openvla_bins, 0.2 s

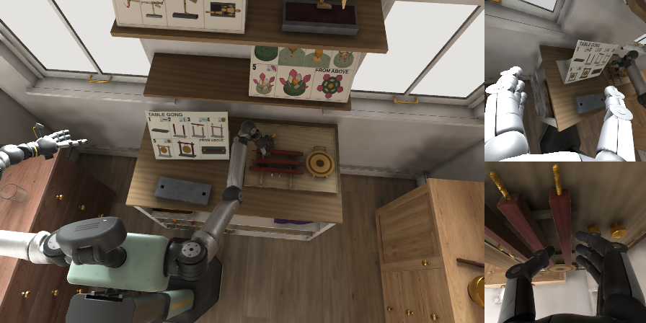R 147 -74 1557, 50 38 78, 10 -92 39, 33, tips 0 -26 145, 23 24 147, 0 24 147, -23 24 147. L -734 -97 1232, 57 -31 76, 82 19 -54, 126, tips 0 76 145, 23 -74 147, 0 -74 147, -23 -74 147. Base. Camera 1479, 0 -39 -92

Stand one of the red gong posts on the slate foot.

134 134 142 128 128 126 67 128 128 128 128 128 128 128 128 128 128 128 128 128 128 128 128 128 128 255 128 128 128 128 128 128 128 128 128 128 128 128 128 128 128
